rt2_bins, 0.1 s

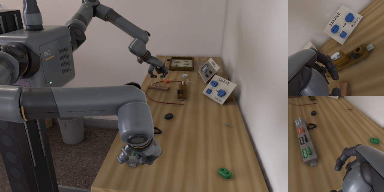R 512 -313 132, -51 14 -85, 62 74 -26, 24, tips 17 19 107, 26 74 109, 6 44 75, -13 40 66. L 455 468 99, 4 18 -98, -94 -33 -10, 6, tips 17 -31 107, 25 -62 109, 6 -44 75, -13 -40 67. Base. Camera 683 -889 592, -21 89 -40, 98 22 -2

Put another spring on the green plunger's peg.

0 129 118 133 124 123 120 193 128 128 128 128 128 128 128 128 128 128 128 128 124 144 121 131 127 134 240 128 128 128 128 128 128 128 128 128 128 128 128 128 128 128
